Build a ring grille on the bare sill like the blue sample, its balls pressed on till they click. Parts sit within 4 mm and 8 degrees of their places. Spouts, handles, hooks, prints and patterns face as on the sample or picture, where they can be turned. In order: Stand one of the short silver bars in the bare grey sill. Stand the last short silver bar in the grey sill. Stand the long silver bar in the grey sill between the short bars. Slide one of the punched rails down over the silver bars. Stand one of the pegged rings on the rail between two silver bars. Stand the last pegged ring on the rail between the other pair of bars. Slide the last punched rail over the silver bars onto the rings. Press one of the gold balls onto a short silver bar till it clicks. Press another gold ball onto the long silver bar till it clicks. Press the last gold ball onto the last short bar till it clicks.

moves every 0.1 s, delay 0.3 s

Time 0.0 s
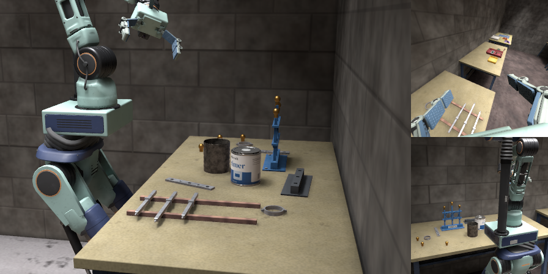C513 R466522602514546412412464468138e379456687

hold
Re499500495
Re497500489
Re496500484
Re496500483
Re497500483
Re498500484
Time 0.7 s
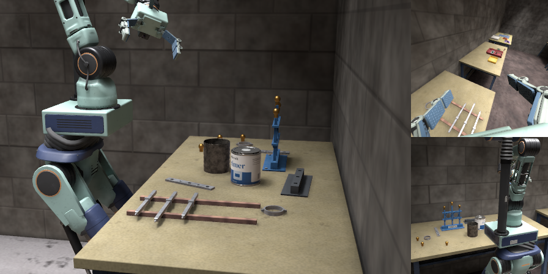C513 R466522602514546412412464468138e379456685

R500502499501502499500
R500505498502505497500
R499509496504509495500
R499512495506512493500
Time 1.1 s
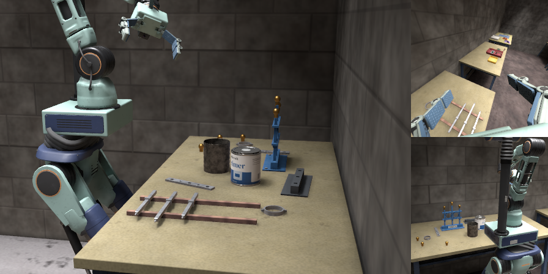C513 R466522602513546412412465468138e377456677

R499515494507514492500e523492494
R500516494507514491500e523493492
R500515494506514491500e523494494
R499515494506515492500e524495494
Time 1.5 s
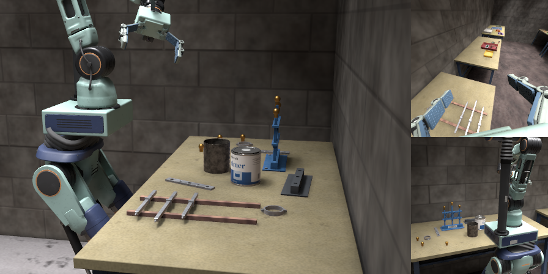C513 R466526600506550414406473477138e384453677

R500515495506515492500e523496493
R500515495506515492460e522496493
R500515496506515492460e522497493
R500515496505516492460e523498493
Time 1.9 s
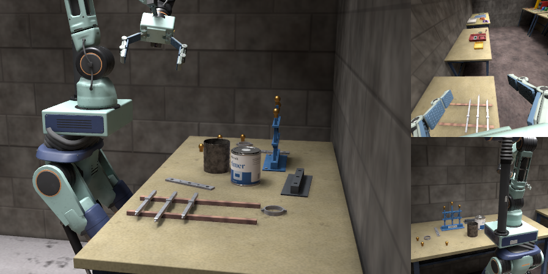C513 R465534597493560420401489500138e394450673

R500515496505516492460
R501515497505516493460
R500515497505516493460
R501515497504516493460
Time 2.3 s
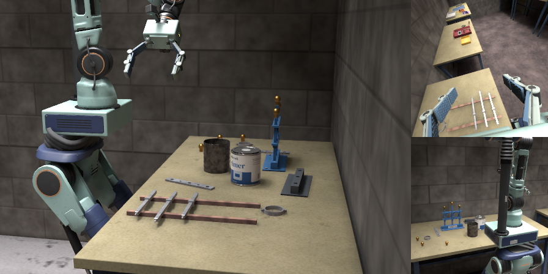C513 R465540595484567427402499521120e405449670

R501515498504517493460
R502515498504517494473
R502515498504517494500
R502515498504517494500
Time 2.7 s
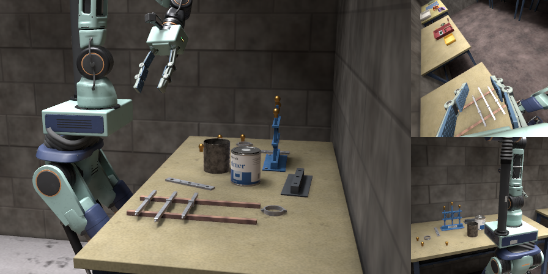C513 R466547594474575439412508548056e416449670

R501514499504517494500
R502515499503517494500
R503515499503517495500
R503515499503517495500
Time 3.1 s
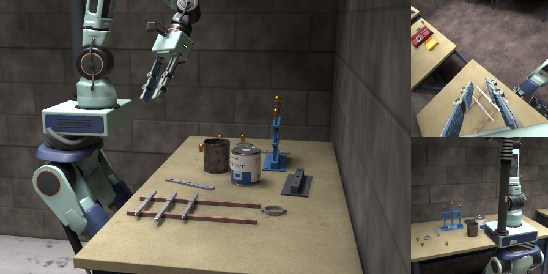C513 R466553593467580450427511567036e428450669

R503514499503517495500
R503514500503518496500
R504515500503518496500
R504515499503517496500
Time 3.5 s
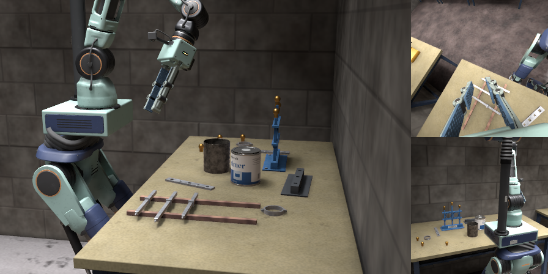C513 R468560592462586466451513586036e439453667

R503515499503518497500
R504515500502518497500
R505515500502518497500
R504514500503518498500
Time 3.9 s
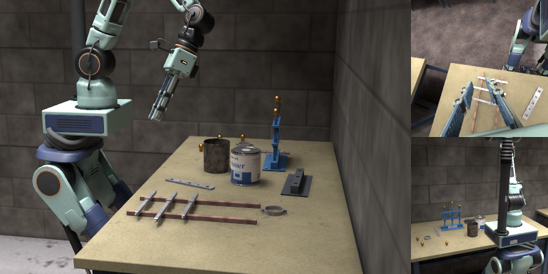C513 R469567592459589481477510597036e448457663

R505514500503518498500
R506515499503518498500e517514488
R506515499503518498500
R506515500503518499500
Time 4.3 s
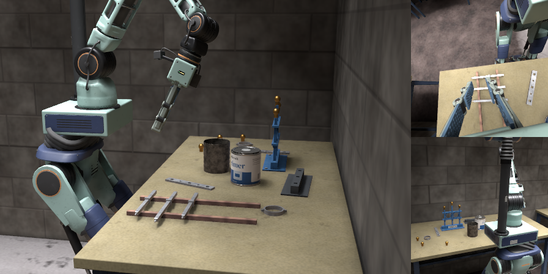C513 R471573592459591496506507600036e457463657

R506515500503518499500
R506515500503518499500
R506514499503518499500
R507515499503519500500
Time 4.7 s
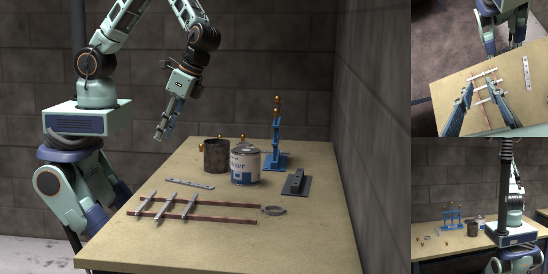C513 R474580592462592512533502594036e464469650

R507515499503518500500
R507515499504518500500
R506514498504518501500
R506515498504518501500
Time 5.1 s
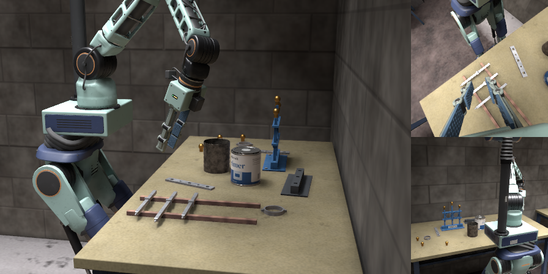C513 R477587592467591526558497581036e468476642

R507515498504518501500
R507515498504518501500
R507515497505518502500
R507515497505518502500
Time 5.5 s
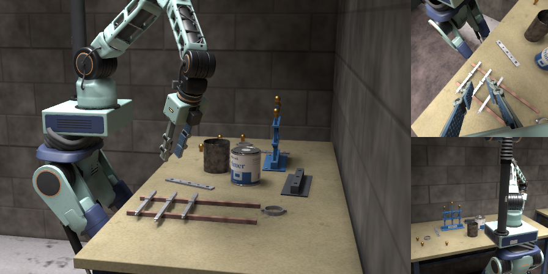C513 R480593591475588540578494562036e471484634

R508515496505518502500
R508514496505518502500
R507515496505518502500
R506515496505517502500
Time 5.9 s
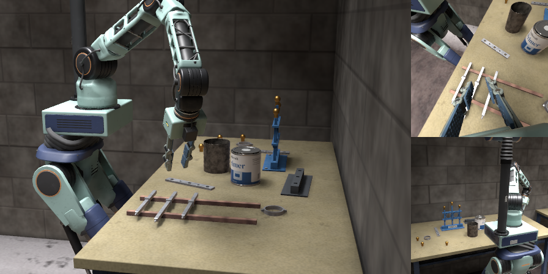C513 R482599590484585551591493541036e472493625

R506515496506517502500
R507515495507517502500e497523483
R506515495507517503500
R506516495506516503500
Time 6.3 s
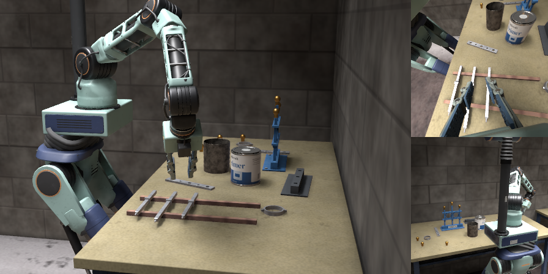C513 R486605588496580560599494515036e471502617

R504518496505512502500
R502518497503508501500
R502513499
R500507500
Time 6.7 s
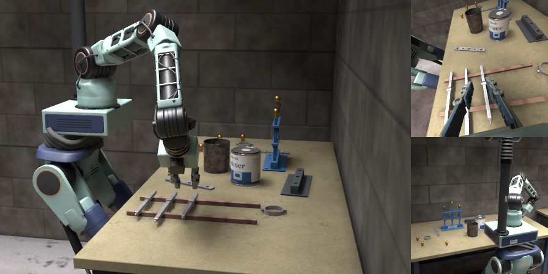C513 R489612586509573568599499489036e469512609

R500503500
hold
hold
hold
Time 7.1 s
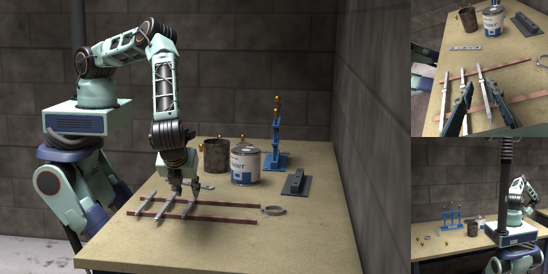C513 R489618585513571569598500482036e468517607

R501505500
R503510499
R503514499
R502515500
R500515500
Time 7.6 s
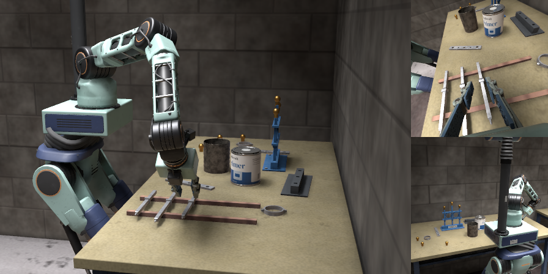C513 R489619585513571569598500482036e468517606

R500513500
R500510500
R500506500
hold
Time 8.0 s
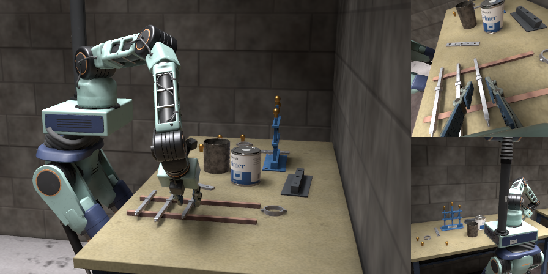C513 R490624585513571569598500482036e468523605

hold
R500500500499500500464
hold
hold
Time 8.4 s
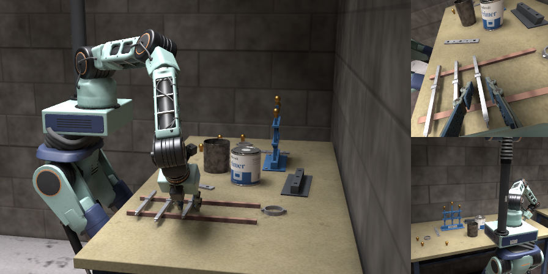C513 R490628585513571569598500482036e468525604

hold
hold
hold
hold
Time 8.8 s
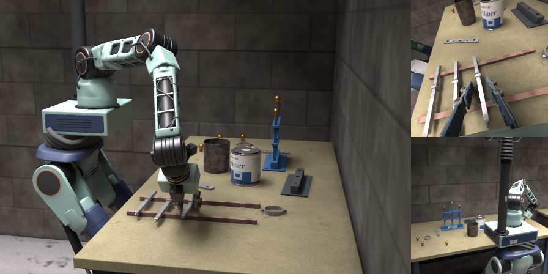C513 R490628585513572568598500482036e468524605

hold
hold
hold
hold
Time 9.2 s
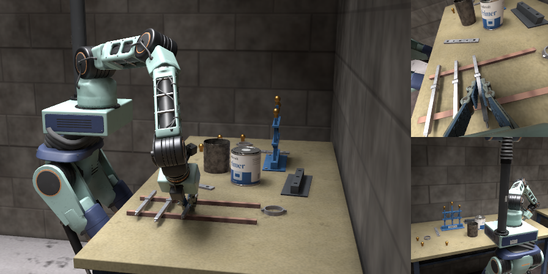C513 R490628585513572568598500482009e468524605

hold
R500492500
R500482500
R502468501500500499500
R505459504499499497500
R511453510496497494500e504458520
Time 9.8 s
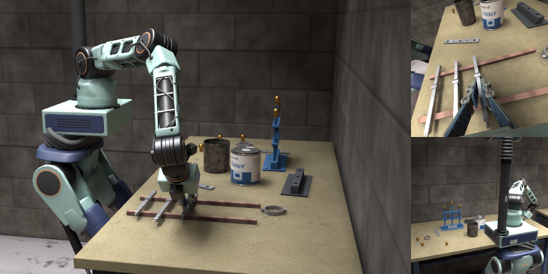C513 R490627585513572568598500482009e468523605

R517453516494495492500
R522453519493494491500
R523455520492493490500
R524456522491493488500
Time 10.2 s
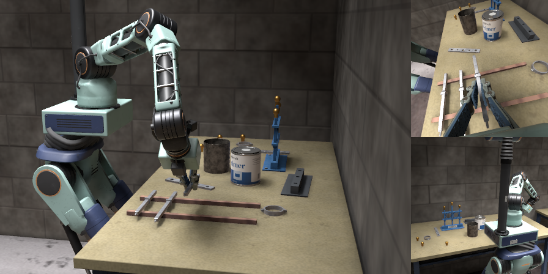C513 R493611587515574566598494483009e468508611

R525458523490493488500
R527461524490492488500
R528466524490492488500
R528470525489492488500
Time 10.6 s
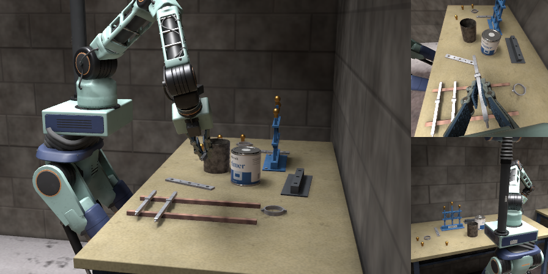C513 R501593594520579558598480493009e467487625

R527473525488491488500
R527477525488491489500
R527481524488492490500
R527485524488492490500
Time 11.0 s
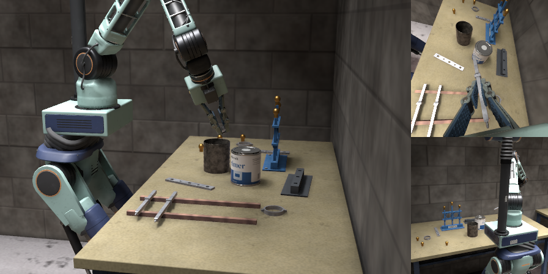C513 R515576606530584546591461512009e461471641

R528486525487491490500
R528488525487491490500
R527489525487491491500
R527492525486491491500
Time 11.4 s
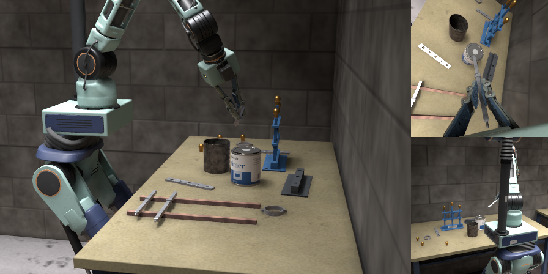C513 R525568616537586535583452530009e454462653

R527493525486491491500
R527495525486491492500
R527497525485491493500
R527501525485492493500e502500517
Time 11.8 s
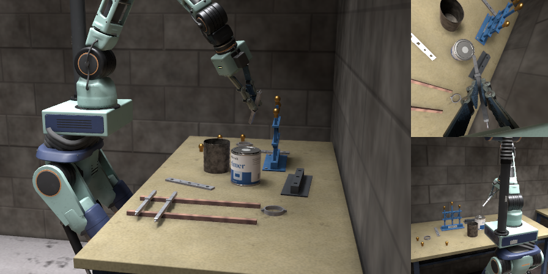C513 R539563628546586521568450553009e449458661

R527504525485492493500
R526509524485492493500
R527513524485492494500
R527517525484492495500
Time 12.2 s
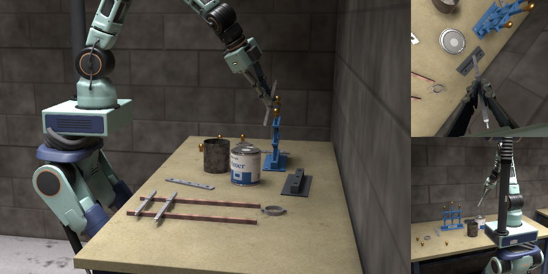C513 R550562638553584510556457570009e448457668

R527522525484492495500
R527528526484492495500
R527533524484492495500
R524536522485493496500
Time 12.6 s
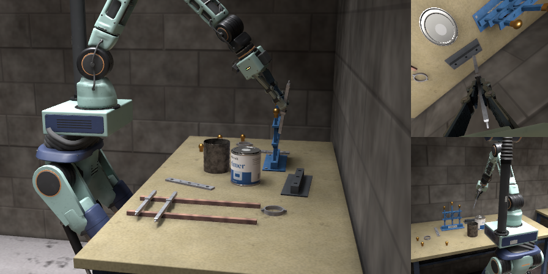C513 R564568650561579495542473587009e454460674

R520537519487495497500
R513533512492497498500
R505528505497498499500
R501518499
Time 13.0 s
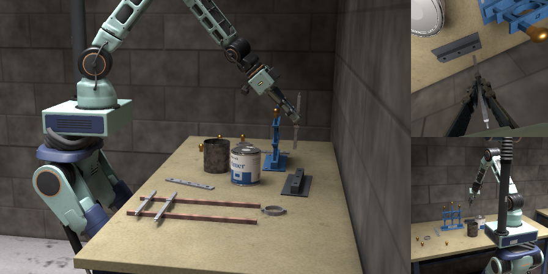C513 R576582661567572484530493595009e468469680

R499512499
R499507500
R499503499
R500501499499500500500
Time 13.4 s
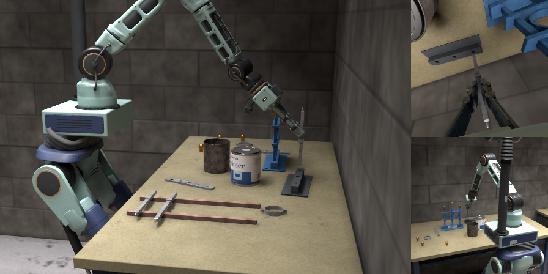C513 R579594664569570481527500596009e476476680

hold
hold
hold
R500502500
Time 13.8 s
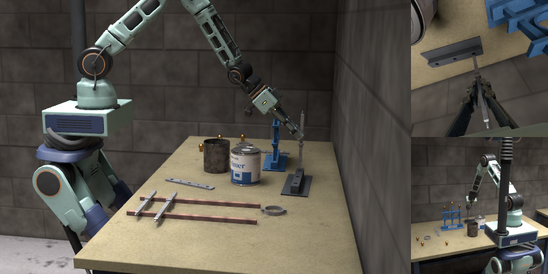C513 R579596664569570481527500596009e478478679

R500505501
R500506501
R500506500
R500505500
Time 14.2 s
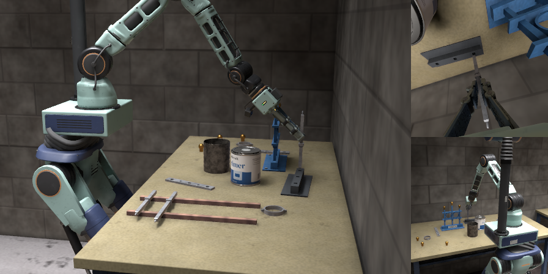C513 R579596664569570480527500596009e478478680

R500503500
R500501500
hold
hold
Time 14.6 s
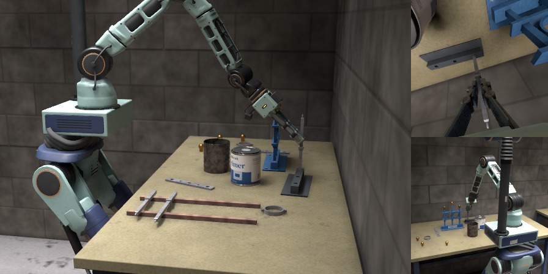C513 R579599664569570480527500596009e479480679

R499504500
R499508500
R500511500
R500510500
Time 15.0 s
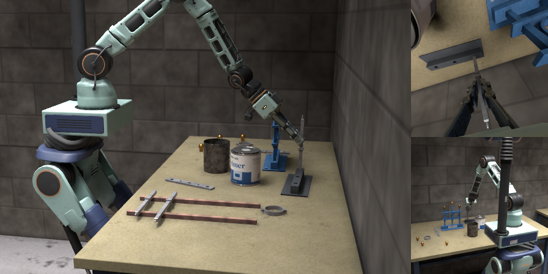C513 R579600664569570480527500596009e480480679

R500506500
R500503500500500500527
R500502500
hold
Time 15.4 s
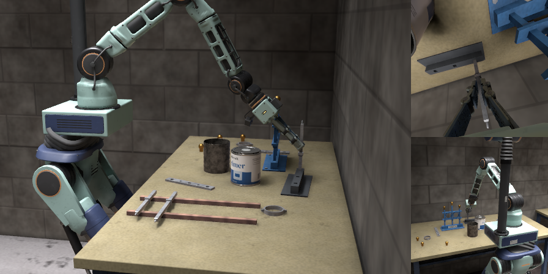C513 R579604664569570480527500596009e482483678

hold
hold
hold
hold
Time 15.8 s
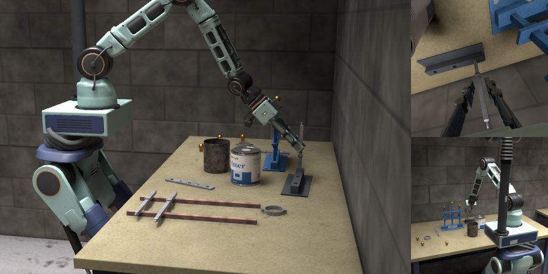C513 R579605664569570480527500596036e483483677

hold
R494494502
R487487504
R479479506
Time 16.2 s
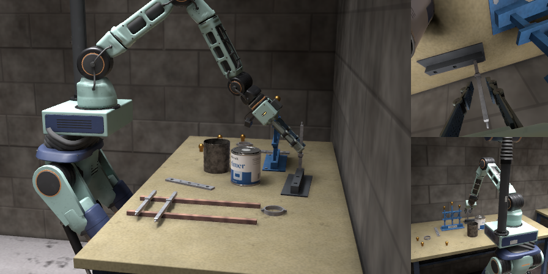C513 R579605664569570480527500596036e483483677

R476475506
R479479505
R485485504
R493493502
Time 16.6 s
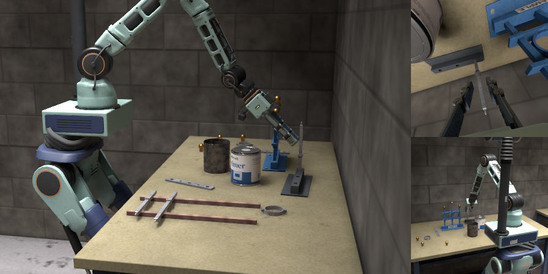C513 R573598666569570481527500596036e478478678

hold
hold
hold
hold
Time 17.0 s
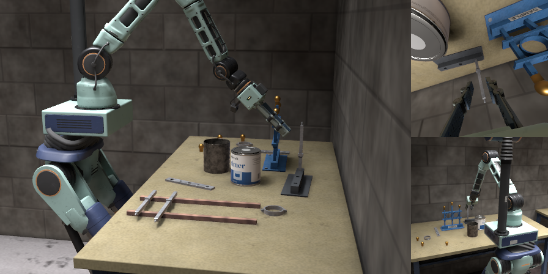C513 R567593668569570480527500596036e471471680

hold
B500497500
B500491500
B501485499
